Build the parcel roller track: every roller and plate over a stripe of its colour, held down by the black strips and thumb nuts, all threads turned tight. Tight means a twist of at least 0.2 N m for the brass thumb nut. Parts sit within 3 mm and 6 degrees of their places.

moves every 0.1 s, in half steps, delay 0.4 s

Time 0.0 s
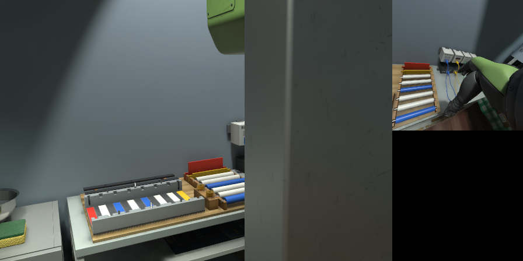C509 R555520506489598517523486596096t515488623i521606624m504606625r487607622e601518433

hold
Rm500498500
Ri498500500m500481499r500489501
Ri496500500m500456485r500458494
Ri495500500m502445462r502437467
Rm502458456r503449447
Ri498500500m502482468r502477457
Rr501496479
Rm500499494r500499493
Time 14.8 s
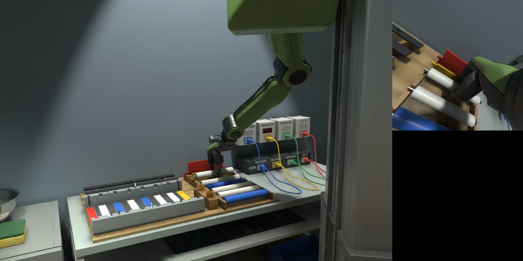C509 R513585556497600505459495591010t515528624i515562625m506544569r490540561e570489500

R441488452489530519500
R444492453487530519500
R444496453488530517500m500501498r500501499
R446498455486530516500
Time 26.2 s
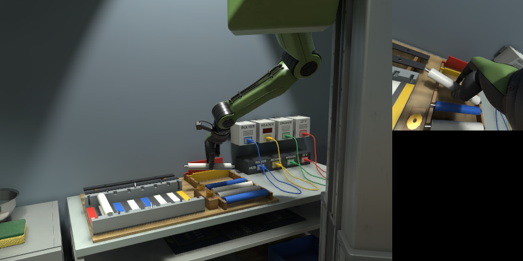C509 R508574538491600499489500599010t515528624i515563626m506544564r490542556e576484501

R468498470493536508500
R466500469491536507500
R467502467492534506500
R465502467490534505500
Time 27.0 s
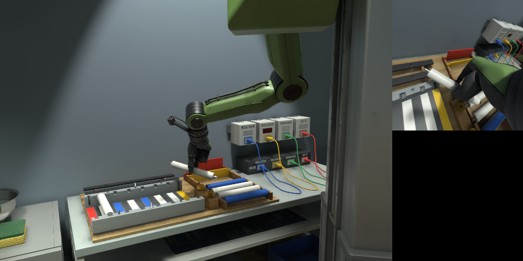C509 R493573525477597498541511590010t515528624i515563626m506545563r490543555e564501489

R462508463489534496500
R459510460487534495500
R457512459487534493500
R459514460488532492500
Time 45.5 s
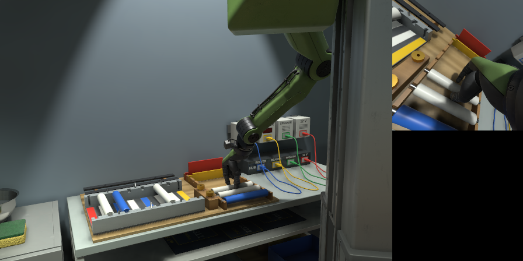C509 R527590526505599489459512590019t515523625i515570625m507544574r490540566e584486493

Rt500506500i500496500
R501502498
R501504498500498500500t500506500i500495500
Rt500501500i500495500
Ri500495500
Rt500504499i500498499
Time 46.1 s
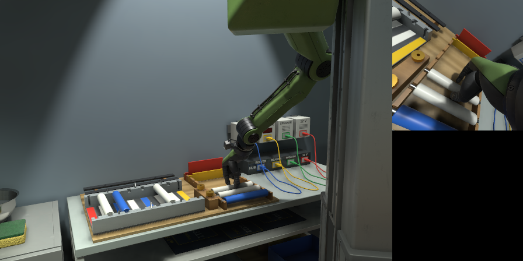C509 R527590526505599489459512590015t515526625i515568625m507544574r490540566e584486492

Rt501510497i501494498m500500499r500500499
Rt502516496i502490497m500500497r500500497
R500496500t502517495i502487496
R497492501t501516496m500500497r500500497
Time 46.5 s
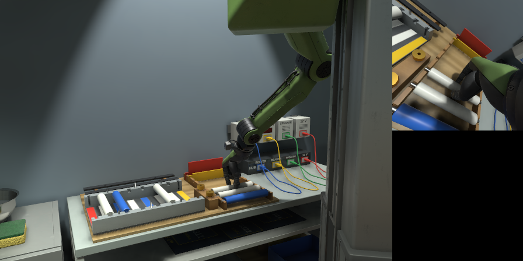C509 R527590526505599489458512590012t515527625i515564625m507544574r490540566e584486492

R497480501t501515496m500500497r500500497
R499462502m500500497
R494446500503500499500m500500497r500500497
R479434495502502501500
R461434491502508505500m500500497r500501497
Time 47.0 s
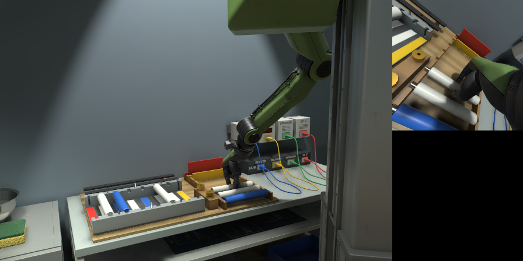C509 R527589526505599489458512590009t515529624i515564625m507544571r490540563e584485493

R447444488504516508500
R441456486502524511500m500500497r500501498
R441468486501530515500
R445478483498532516500m500501498r500501498
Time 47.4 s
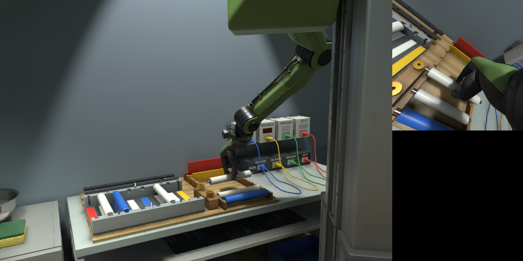C509 R525579526505599490459511590009t515529624i515564625m507544567r490540560e586476500

R448484484496534518500
R451490483496534518500
R453494483495534515500
R452494481493534514500
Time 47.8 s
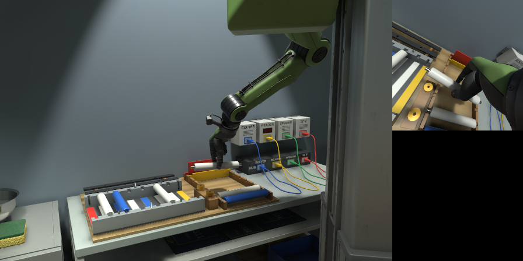C509 R513569523495600492474506596009t515529624i515564625m507544564r490542557e583476503

R452496479493534514500
R452498479491534514500
R452502479490536511500
R453504477488536511500
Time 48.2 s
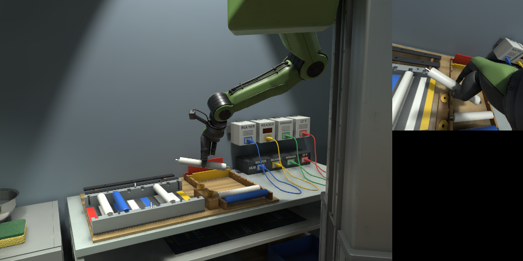C509 R501566520480598492499508600010t515529624i515564625m507545563r490542556e579486496

R452504475488534509500
R450504474487534506500
R446508473485534505500
R446510473484534503500
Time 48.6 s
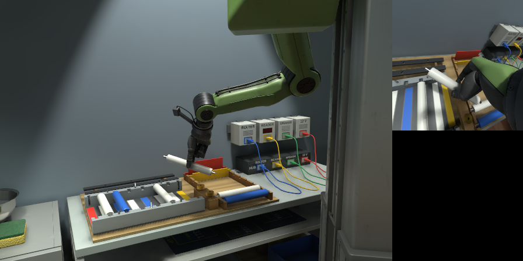C509 R490566515468595492524516596010t515530624i515564625m507545563r490542556e571498489

R444512472484534498500
R443514469484534497500
R443516469483534494500
R442520467482532491500
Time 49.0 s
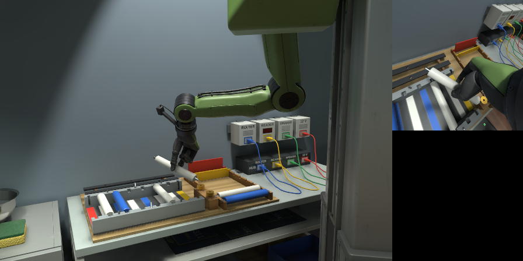C509 R479567510461592492547527584010t515530624i515564625m507545563r490542556e558507480

R438524465482530490500
R440526466482528490500
R445530468484524490500
R460528475488516492500
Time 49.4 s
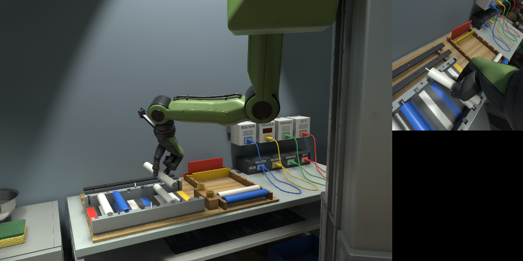C509 R466570503461592491568535565010t515530624i515564625m507545563r490542556e540513473

R476520483493510495500
R488512492
R497504497
R499500497500500500500
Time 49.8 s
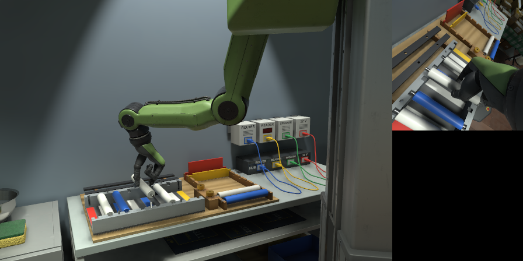C509 R453577496466593487582536544010t515530624i515564625m507545563r490542556e518512468

hold
hold
hold
hold
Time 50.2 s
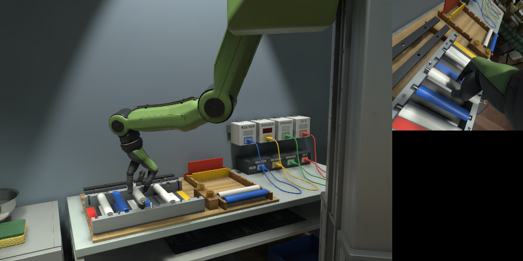C509 R450580493468593485585535539010t515530624i515564625m507545563r490542556e512511467

hold
R500506500500500500500
R497512501
R497518501
R498522499
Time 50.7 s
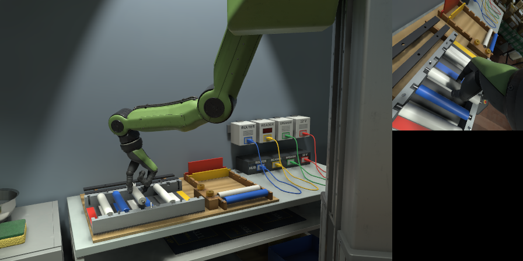C509 R450580493468594485585535539010t515530624i515564625m507545563r490542556e512511467

R501520498500500500500
R500512500
R500504500500500500500
hold
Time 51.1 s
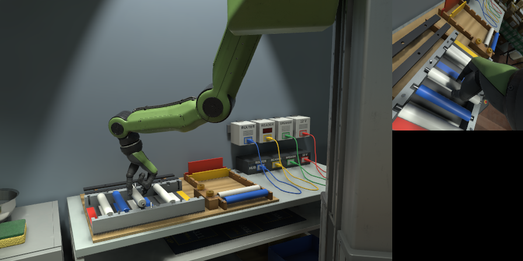C509 R449582494468593485585536539010t515530624i515564625m507545563r490542556e511511467

hold
hold
hold
R500502500t501507498i501493498
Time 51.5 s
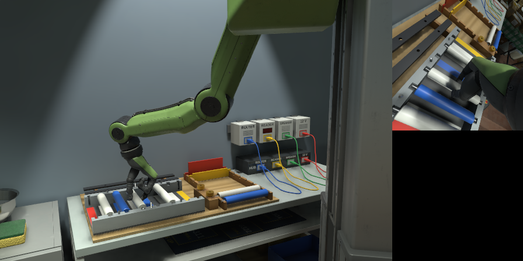C509 R450585493468593485585536539010t515530624i515564625m507545563r490542556e510510466

R500504500t499500500i500499500
Rt500498500i500501500
Rt500497500i500503500
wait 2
R502496501t500499500m500499504r500499504
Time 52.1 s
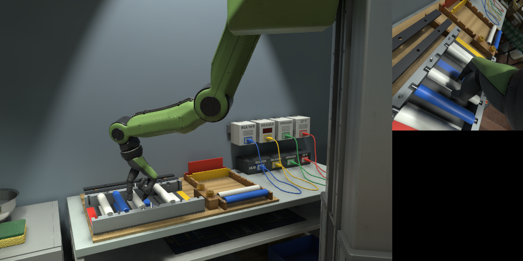C509 R450586493468593485585536539011t515529624i515565625m507545563r490542556e510510466

R504490501m500498507r500499505
R509476505501500498500m499498507r500499505
R516464508503498497500m499500506r500499506
R531460515505492498500r500499505
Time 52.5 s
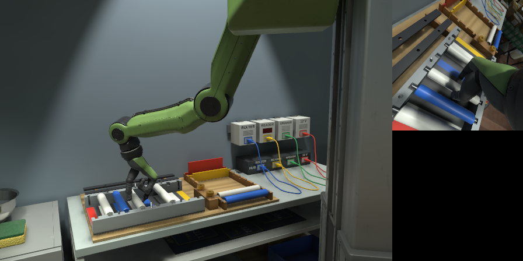C509 R449586493468593485585536539015t515526625i515567625m507545563r490542556e510510466

R545464522508486501500m500500502r500499504
R560476528511480504500m500500502r500500502
R568488528513474507500
R568494528513468507500
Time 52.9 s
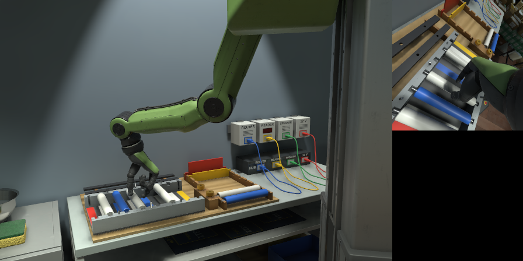C509 R451581494469594486585534540015t514526624i515568625m506543571r490541562e513511467

R567498528513466507500m500501501
R565500527513466505500
R561500526513466505500
R560500523512466502500
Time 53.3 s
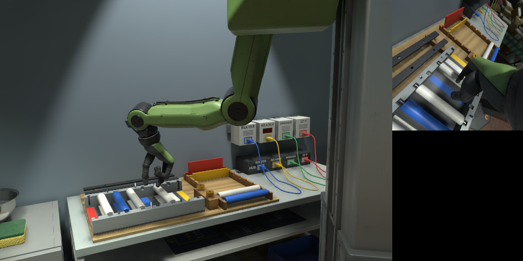C509 R464575500468594488577533554015t514526624i515568625m506543573r490540566e530513471

R560500521511466500500
R558502521510464497500
R557502520510464495500
R555502519508466494500
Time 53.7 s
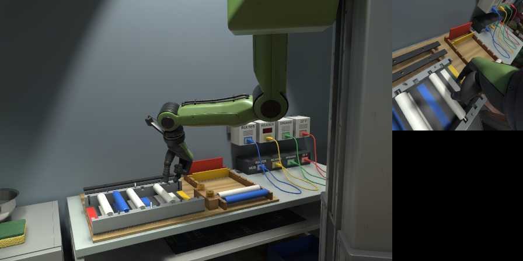C509 R478575506467594489559529576015t514526624i515568625m506544574r490540566e550511475

R553504517508466494500
R554504515507464492500
R552504514505464491500
R553504512505466491500
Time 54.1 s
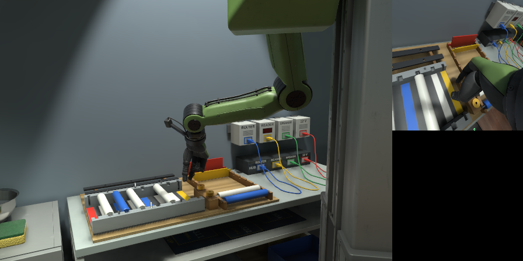C509 R491575511472595488536522591015t514526624i515568625m506544574r490540566e566504481

R553506512503466491500
R552506510504466489500
R552508508502466488500
R555508507502464488500
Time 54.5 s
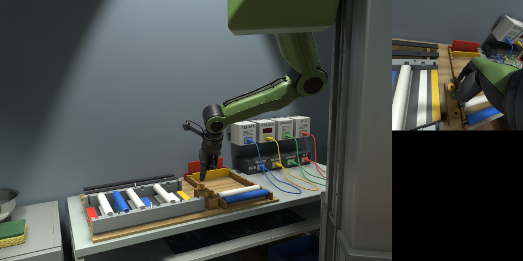C509 R503576514481597487512515598015t514526624i515568625m506544574r490540566e577495487

R556510505500466489500
R554512504500468489500
R551512501499472491500
R539510499498480493500
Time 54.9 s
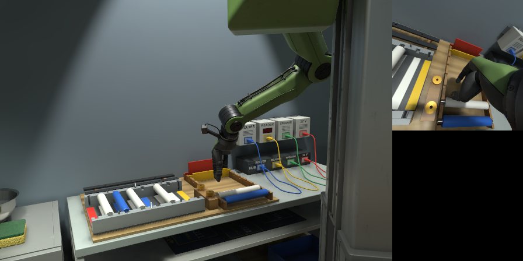C509 R515578517493599486487513598015t514526624i515568625m506544574r490540566e584486492

R526508499499488496500
R513504500499494497500
hold
R500498500500500500500
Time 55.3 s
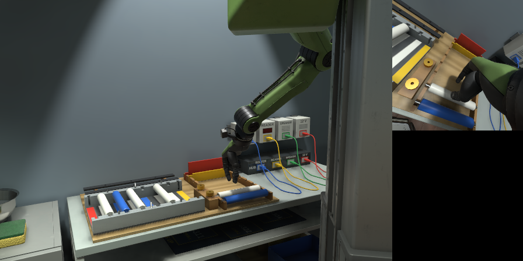C509 R527580518504599485464515592015t514526624i515568625m506544574r490540566e589478496

hold
hold
hold
R501510498t501498500i500502500
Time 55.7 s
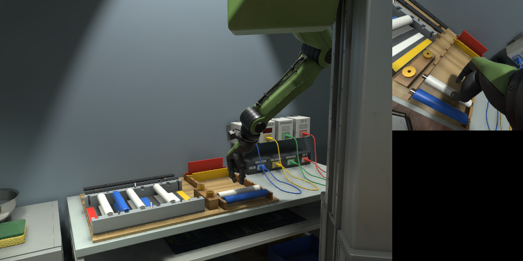C509 R531581517507599485459516590015t514526624i515568625m506544574r490540566e589477496

R501520496
R502530494
R503534492498500499500
R502528494
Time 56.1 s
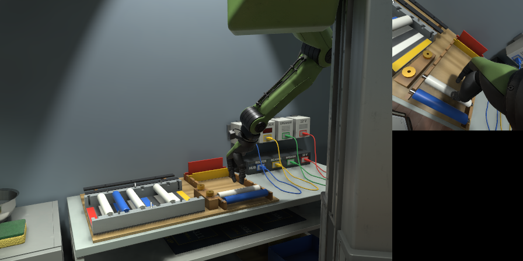C509 R531581517507599485459516590015t514525624i515568625m506544574r490540566e589476496

R501518498
R500508500
hold
hold
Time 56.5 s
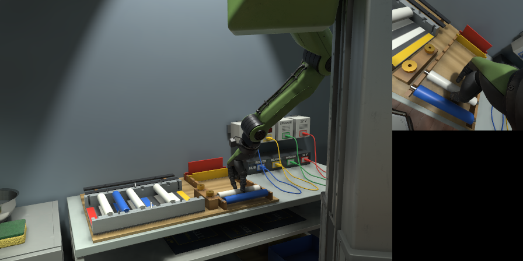C509 R532588516507598484459517590018t515524625i515570625m506544574r490540566e589482491

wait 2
R501502498t500506500i500495500
R501502498501498498500
R498502499t500506500
R498500499500500500500t500502500i500495500
Rt500500499i500495500
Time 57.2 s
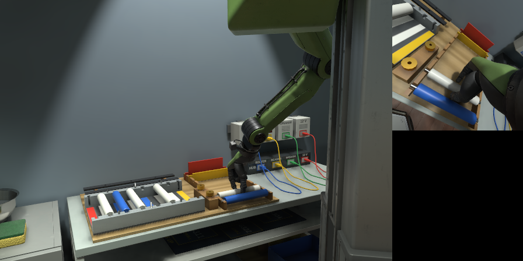C509 R532590516507598484459517590018t515524625i515570625m506544574r490540566e589484489

Rt500503499i500498499
Rt501510498i501493498m500500498r500500499
Rt501516496i501489496m500500497r500500497
R500496500t501516496i502487496m500500497
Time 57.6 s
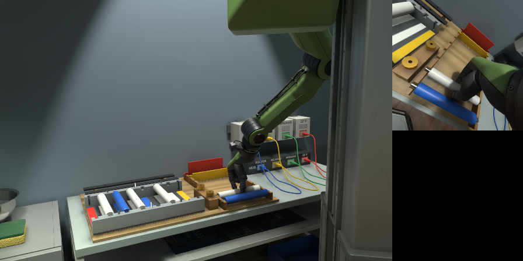C509 R532590516508598484459518589012t515528625i515565626m506544574r490540566e588485489

R500488500i502486496m500500497r500500497
R499472502m500500497r500500497
R497460501500502500500m500500497
R489450502502506501500m500500497r500500497
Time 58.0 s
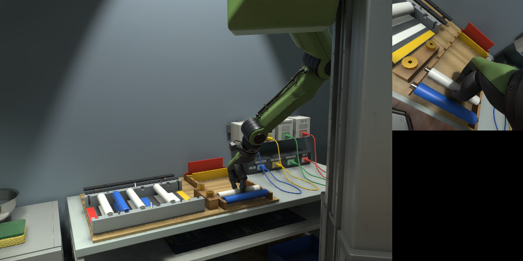C509 R532590516508598484459518589010t515529624i515564625m506544573r490540565e588485489

R480448503504512501500
R469456504505520504500m500500497r500501497
R463468504505526504500
R462480506506532506500m500500497r500501498
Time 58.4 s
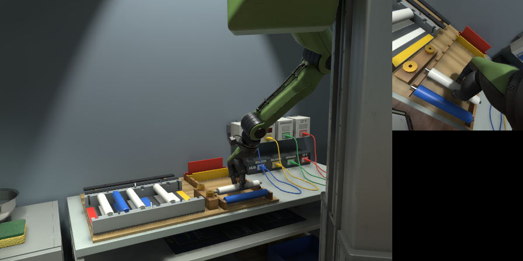C509 R532585516508599485459517590009t515530624i515564625m506544569r490540561e590480493

R463488504504536508500
R463492502504536508500m500501498r500501499
R464492500504536508500
R465494498502536507500
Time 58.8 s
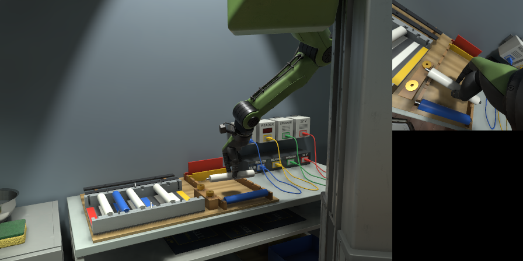C509 R525575517503599487472513595010t515530624i515564625m507544566r490541558e588476498

R465496498502536507500
R465498496500536506500
R466498494500536506500
R465500492500536506500
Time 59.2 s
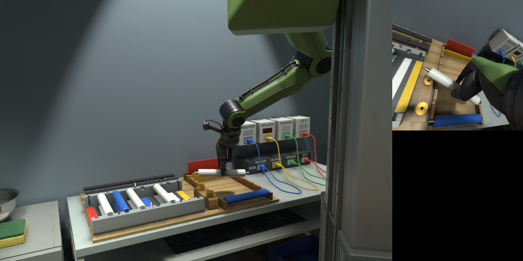C509 R517573518494599490498510600010t515530624i515564625m507545563r490542556e584484494

R463500491499536504500
R463502491497536503500
R463504489497536503500
R463504489497536501500
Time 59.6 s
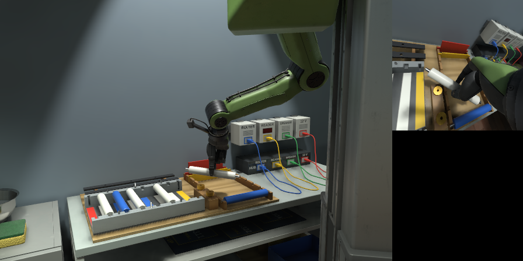C509 R509573517487599493525510596010t515530624i515564625m507545563r490542556e577494489

R462504489496536499500
R460506486494536498500
R459508484495536496500
R457508483494536494500
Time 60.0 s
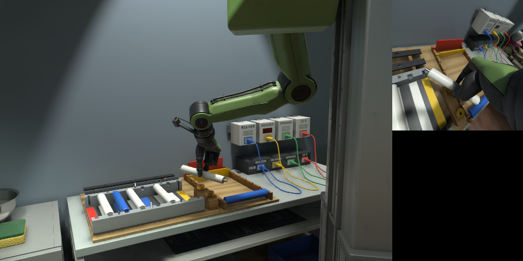C509 R501573515483598496550513585010t515530624i515564625m507545563r490542556e567502484

R457510483494536494500
R457514483494534494500
R461516484494528494500
R470514488496520494500
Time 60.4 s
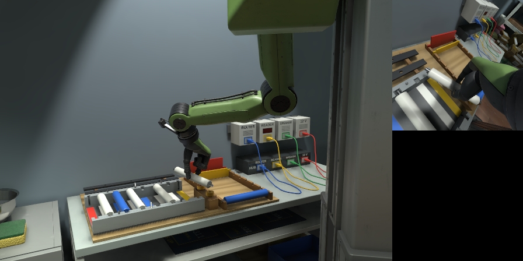C509 R492575513483598497572515568010t515530624i515564625m507545563r490542556e552509479

R482510491497512497500
R491504495499506497500
hold
hold
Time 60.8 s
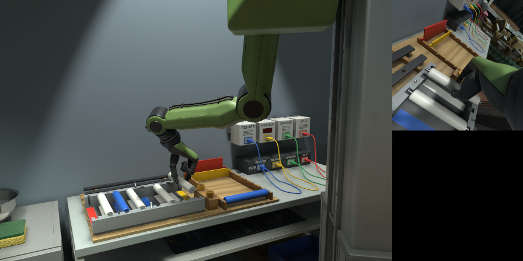C509 R483578509487599496587513547010t515530624i515564625m507545563r490542556e535512476

hold
hold
hold
hold
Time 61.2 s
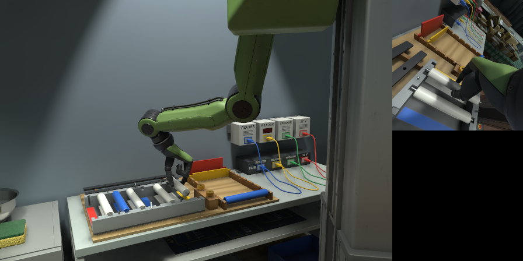C509 R481579508489599495590512541010t515530624i515564625m507545563r490542556e530512475

R501504498501500503500
R501512498
R501520498499500504500
R499522497501498504500
R501518498
R500512500499500502500
hold
